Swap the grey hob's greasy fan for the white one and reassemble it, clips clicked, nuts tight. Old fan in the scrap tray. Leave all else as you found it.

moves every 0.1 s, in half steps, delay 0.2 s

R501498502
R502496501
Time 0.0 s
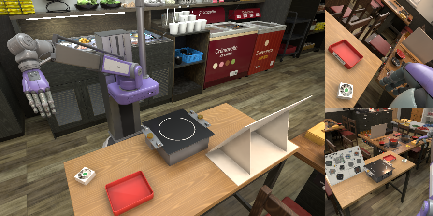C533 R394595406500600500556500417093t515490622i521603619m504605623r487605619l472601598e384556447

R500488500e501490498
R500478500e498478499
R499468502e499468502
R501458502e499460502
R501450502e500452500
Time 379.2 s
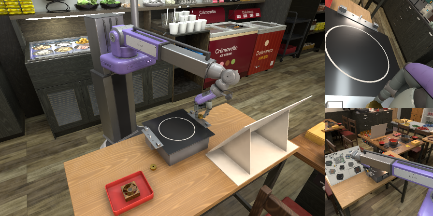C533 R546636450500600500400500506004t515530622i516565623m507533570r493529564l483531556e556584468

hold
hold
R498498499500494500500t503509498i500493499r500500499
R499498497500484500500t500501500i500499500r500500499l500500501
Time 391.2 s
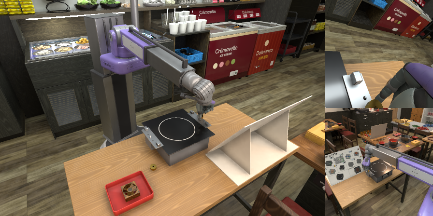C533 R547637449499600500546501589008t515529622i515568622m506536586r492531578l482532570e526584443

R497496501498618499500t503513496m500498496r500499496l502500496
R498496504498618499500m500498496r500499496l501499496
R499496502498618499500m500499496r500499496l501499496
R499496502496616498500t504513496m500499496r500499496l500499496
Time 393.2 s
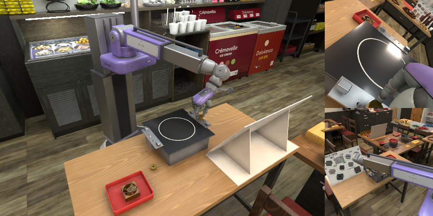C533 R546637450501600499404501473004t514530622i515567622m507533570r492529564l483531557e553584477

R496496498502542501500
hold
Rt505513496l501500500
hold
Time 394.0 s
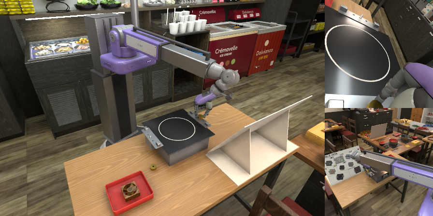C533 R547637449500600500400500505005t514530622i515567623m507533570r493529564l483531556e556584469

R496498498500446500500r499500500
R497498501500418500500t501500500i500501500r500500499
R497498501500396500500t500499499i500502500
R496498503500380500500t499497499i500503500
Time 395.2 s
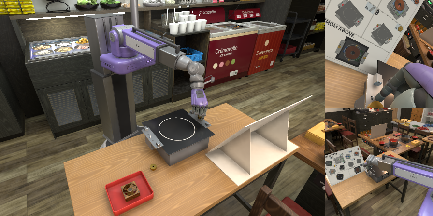C533 R546637449498600501533502406017t514522622i515572623m507535582r492530574l483531565e518583492

R496498498500382496500m499501503r500501502l500501502
R498496499502380496500l500501502
R498498499502378496500m500501502
R499496497502376496500l500501502
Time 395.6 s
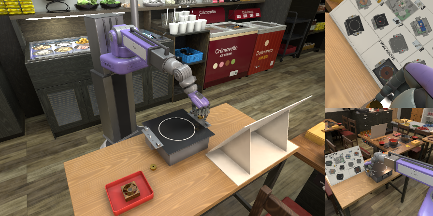C533 R546637449498600500585501447017t515522622i515573623m506536585r492531577l482532568e508583483

R499496497504374497500
R498496499503374499500
R500498500503374499500l500500501
R500496500503374499500
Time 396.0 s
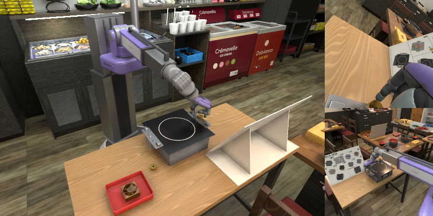C533 R546637449499600499597501526018t515522622i515573623m506536586r492531578l482533570e507584463

R500496500504374500500
R500496500504384502500
R500498500504400502500
R500496500504428502500
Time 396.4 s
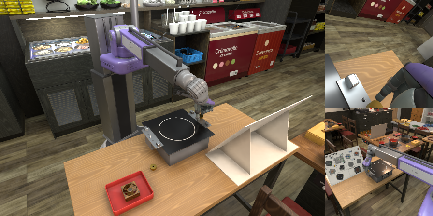C533 R546637449501600499546501589018t515522622i515573623m506536586r492531578l482532570e520584446

R497496501502462501500
R497496501501486503500
R497498501
hold
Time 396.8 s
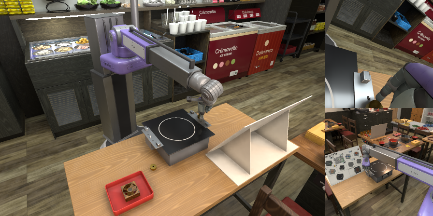C533 R546637449500600500506500600018t515522622i515573623m506536586r492531578l482532570e533584442

Rt500501500i500502500
Rt500505500i500498500
R497498501500502500500
R497498501500504500500t500505500i500498500
Rt500504500i500498500
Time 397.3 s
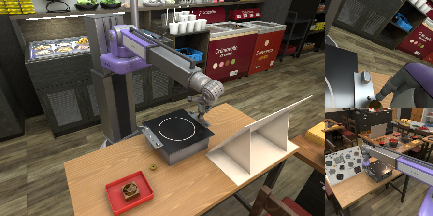C533 R546637449499600500506500600017t515523622i515574623m506536586r492531578l482532570e534584441

R499498502498504499500t500504500
Rt500504500
R497498501500504500500t499501500i499499500
R497498501501508498500t499499500
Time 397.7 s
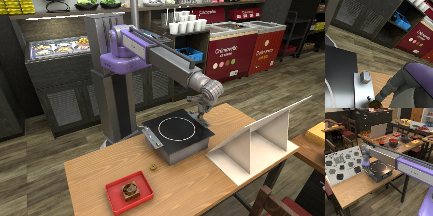C533 R546637449499600500508500600010t515529622i516571623m506536586r492531578l482532570e533584442

R497498501501520498500i500499500
R499498502500538500500t500499500i500498500
R499498502500566500500
R497498501498594499500i500498500
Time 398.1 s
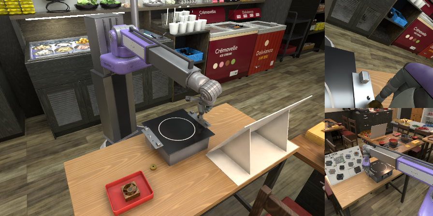C533 R546637449500600500515500599009t515529622i515570623m506536586r492531578l482532570e531584442

R495498502498612499500t500501499i500501500
R496496503498616499500t501507498i501497499r500500499l501500500
R497496501499616497500t501512497i501491499m500498496r500499496l501499497
R499496502499616497500t502514496i502488498l502499496
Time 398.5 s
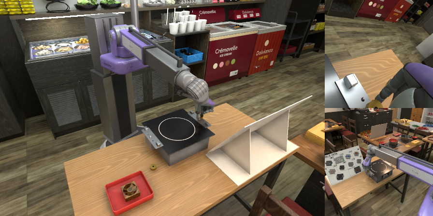C533 R546637449499600500564501577010t515528622i515569623m506536586r492531578l482532570e519584447

R499498502499618497500i501489498m500498496r500499496
R499498502498618499500t503514496i501488498m500498496r500499496l502499496
R499498502496616498500i501489498m501499496r500499496l501499496
R499498502496616500500m501499496r500499496l501499496
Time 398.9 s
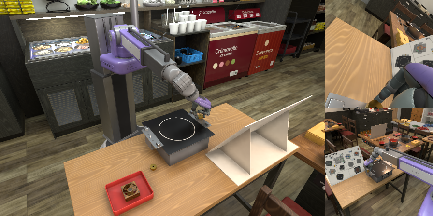C533 R546637449499600501600501509005t514530622i516566623m506534583r492531575l483531566e506584464

R499498502496616500500m500499496r500499496l501499496
R499498502497616501500m500499496r500499496l501500497
R501498503497616501500m500499496r500499496
R502498501497616501500m500499496r500499496l500501498
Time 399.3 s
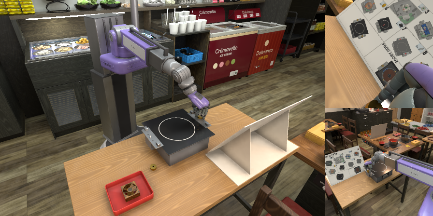C533 R546637449499600501577501437004t514530622i516566623m507533578r492529571l484530561e507583483

R500498500496618503500
R500498500496618503500t504515495m500500497r500500496l500501499
R501498498496618503500
R501498498496616503500
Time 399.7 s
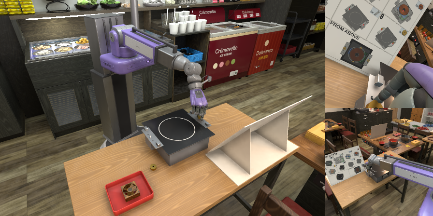C533 R546637449500600502512502401004t514530622i516566623m507532573r492528567l483530558e521583493

R501496498499618502500
R501496498501618503500
R499496497501618503500
R499498497501614503500
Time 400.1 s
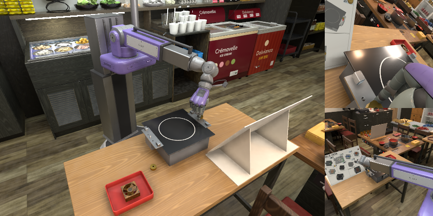C533 R546637450501600500439501421004t513530622i516566623m507532571r492528565l483531557e540584490

R499496497501602503500
R499496497502582501500t506515495i501490498m500500499r500501498
R498496499502550501500
R498496499502522501500
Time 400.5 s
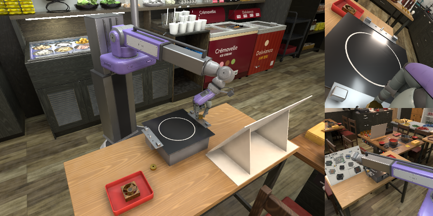C533 R546637449500600499401500484004t513530622i516566623m507532571r492528565l483531557e554584475

hold
hold
R497498496500494500500t503512496i500492498
R497498496500486500500t501505499i500497500r500500499l501500500
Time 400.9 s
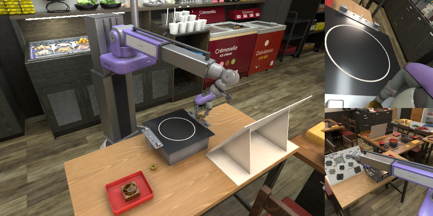C533 R546637450500600500400500506004t515530622i516566623m507532570r493529564l483531557e556584469

R498498499500464500500t500499500i501500500r500499500l500499500
R498498499500438500500i500501500r499500500l500500501
R498498499500410500500r500501500l500500501
R497498501500390500500t500499500i500501500r500501500l500501500
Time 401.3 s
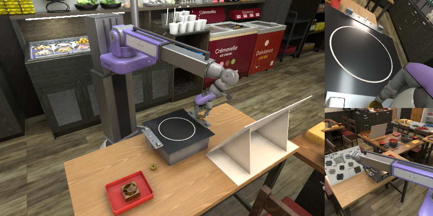C533 R546637449500600500400500496005t514529622i515567623m507532570r493529564l483531557e555584471

R496498503500378500500t499498500i500502500
R496496503498374499500t499494499i500506500m500500503r500500503l500500502
R497496501498374499500t500494500m500499507r499500503l500500508
R497496501498374499500i500503500m500502511r499499507l500500506
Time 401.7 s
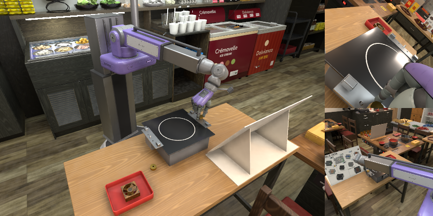C533 R546637449500600501425501434008t515527622i515568623m507532570r493529565l483531557e546584486

R497498501499374497500m500502507r499499506l500501508
R496498500499376497500m500501504r500500505l500501505
R496496500499378497500m499501503r500501503l500501504
R496496500499384497500t500501500r500501502
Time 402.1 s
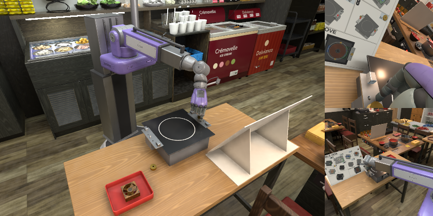C533 R547637449499600501498501400017t515521622i515573623m507533580r492529572l482531564e526583494

R496496498500384496500m500501503r500501502l500501502
R498498499500382496500m500501503r500501502l500501502
R498498499502378496500m500501503
R498498499502376496500m500501502r499501501
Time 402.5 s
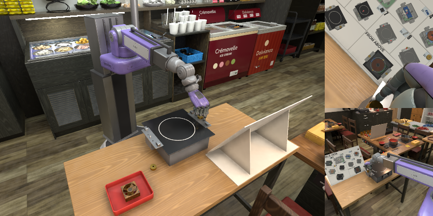C533 R546637449498600500570502428017t515522622i515573623m506534583r492530576l482532568e510583486

R499496497502374496500m500502502l500500501
R501496498504376497500
R500496500503374499500
R500496500503374499500l500500501
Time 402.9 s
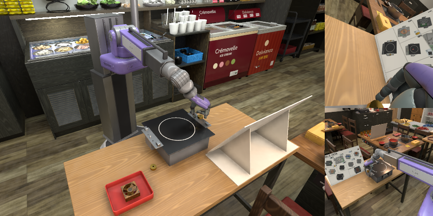C533 R546637449499600499600501502017t515522622i515573623m506535586r491531578l482533569e506584467

R498496499503374499500
R498496499504376502500
R500498500504386502500
R500498500504406502500
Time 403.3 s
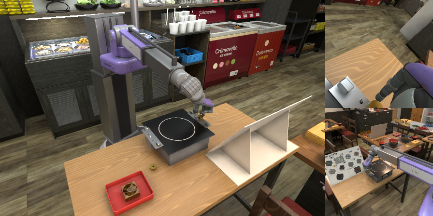C533 R546637449500600498559501581018t515522622i515573623m506537587r491531578l482533570e522584445

R499496502504438502500
hold
hold
R497498501500498500500
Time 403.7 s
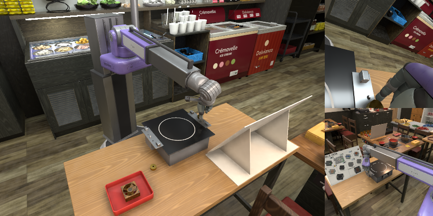C533 R546637449500600500510500600018t515522622i515573623m506537587r491531578l482533570e532584442

hold
hold
R498498499499502502500t500503500i500496500
Rt500506500i500494500
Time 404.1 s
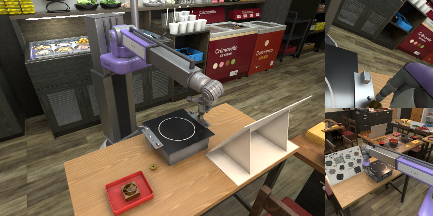C533 R546637449500600500506500600018t515522622i515573623m506537587r491531578l482533570e534584442

R497498501500504500500i500493500
Rt500505500i500493499
R497498501500504500500t500505500i500499500
R500498500500504500500t500505500
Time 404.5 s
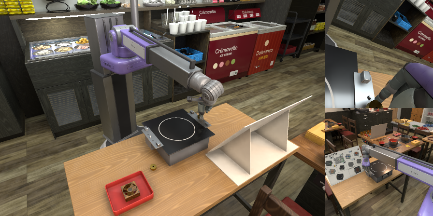C533 R546637449500600500508500600010t515527622i515568623m506537587r491531578l482533570e534584442

R498498499500506500500t501504498i501495499m500500499
R499498502500510500500t501512495i502484497m500498496r501499496l501499498
R499498502500524500500t502520491i503475493m500498496l501499496
R497498501498542499500t503522491i504474492m500498496r500499496l502499496
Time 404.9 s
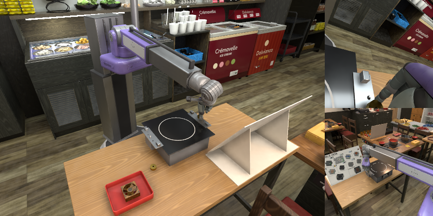C533 R546637449499600500512500599006t515530622i515567623m506536586r491531578l482532569e533584442

R497498501498574499500i504475493m500498496r500499496l502500496
R497496501498602499500m500498496r500499496l501500496
R497496501501620498500t502522491i504476493m500499496r500499496l501499496
R497498501499626497500m500499496r500499496l501499496
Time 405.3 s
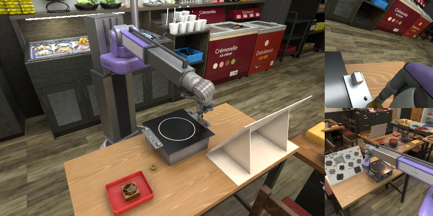C533 R546637449499600500545501590004t515530621i515566623m507534581r492530573l483531564e526584443

R497498501499626497500m500499496r500499496l501500496
R497496501498624499500m500499496r500499496l500500497
R497498501498626499500t503523491m500499496r500499496l500500498
R497498501496626500500
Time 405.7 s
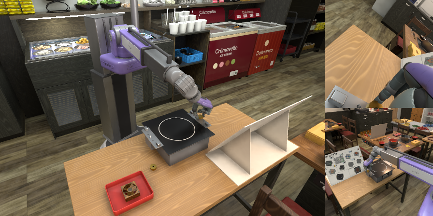C533 R546637449499600501598501518004t515530622i516565623m507532576r492528568l484531558e507584461

R497498501496622500500m500500497r500500497
R499498502496620500500
R499498502498618499500
R499496502497616501500m500500498r500501498
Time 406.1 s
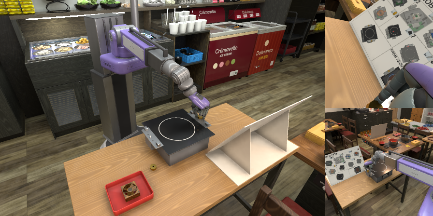C533 R546637449499600501586501449003t515530622i516565623m507532572r492528566l484531557e506583478

R500498500497616501500
R500498500496620503500
R498498499496608503500
R498496499496586503500
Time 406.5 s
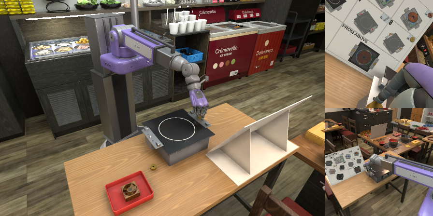C533 R546637449501600502526501403003t513530622i516565623m507532570r492528565l483531557e516583492

R498496499496568503500
R498496499499560502500t505523491r500500497
R498496499501560503500
R498496499501558503500
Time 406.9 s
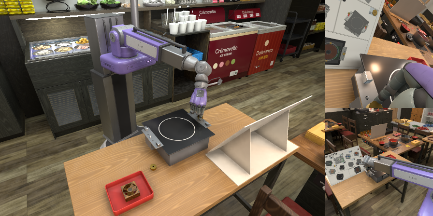C533 R546637449501600500470500405004t514530622i516565623m507532570r492529565l483531557e530584494

R500496500499558502500
R500496500499558502500
R498496499500560500500
R498496499502560501500t506523491i503477493
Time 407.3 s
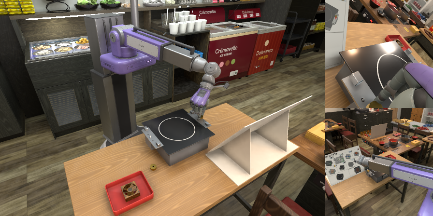C533 R546637449500600500436500423004t514530622i516565623m507532570r492528564l483531557e541584490

R498496499502560501500
R500496500502558501500
R498496499499558502500
R498496499499560502500
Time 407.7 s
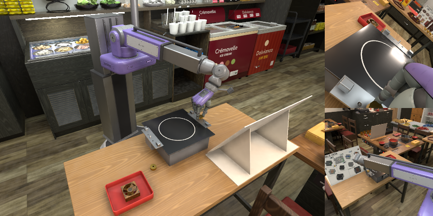C533 R546637449500600500411500454004t514530622i515565623m507532570r492528564l483531557e549584483

R498496499502560501500
R498496499502560501500
R498496499502544501500
hold
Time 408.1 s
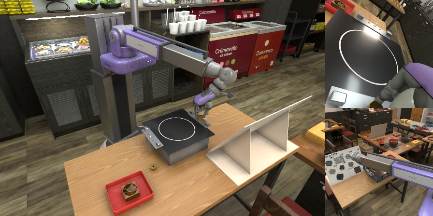C533 R546637449500600499400500491004t513530622i515565623m507532570r492528564l483531557e554584474

Rt510523491
hold
hold
R497498501
